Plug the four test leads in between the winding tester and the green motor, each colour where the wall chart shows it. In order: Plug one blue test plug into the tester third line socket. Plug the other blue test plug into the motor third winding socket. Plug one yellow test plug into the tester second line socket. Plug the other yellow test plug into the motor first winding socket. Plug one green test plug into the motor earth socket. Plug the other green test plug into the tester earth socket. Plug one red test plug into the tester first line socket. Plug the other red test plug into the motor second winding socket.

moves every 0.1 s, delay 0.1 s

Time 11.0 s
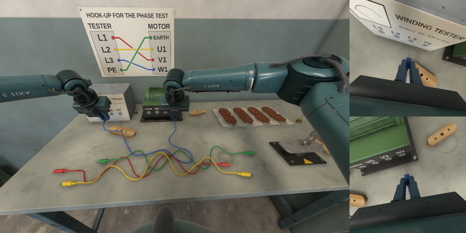C535 R500581365499591542600499503011e568521312 L421581362497591542600500509011e384519275 E496535

R499509509 L500506506
L501502502
L500500500
R501499500500499500500
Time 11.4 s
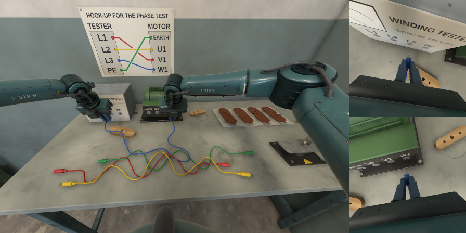C535 R500584367497591542600500506011e568522313 L421583363497590543600500506011e384520277 E496535

hold
R500500500500500500500
R500500501 L499500501
R503502507501501500500 L497502506500501500500
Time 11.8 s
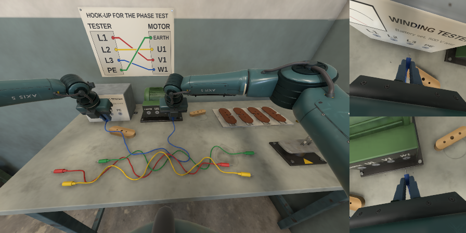C535 R500584367497591542600500507011e568522313 L421582363497590542600500506011e384520277 E496535

R505504514501502500500 L496504511
R504504514 L497504511500501500500
R502502510500501500500 L498501508
R500500508 L499500506
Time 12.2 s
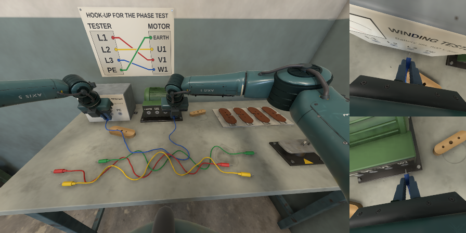C535 R501585372498590543600500505011e567524313 L419584367498591542600500505011e386521279 E496535

R499500507 L500500507
R499500507 L500500508
R500500508 L500500508
R500499510 L500500508
